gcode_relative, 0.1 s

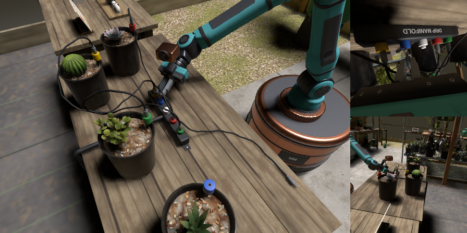R 924 -110 92, 79 45 -42, -50 87 0, 12. Camera 1134 459 685, -27 -57 -78, -90 44 -1

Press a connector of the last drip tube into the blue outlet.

G91 G1 X0.0 Y0.0 Z0.0 A0.0 B0.0 C0.0 S0.0
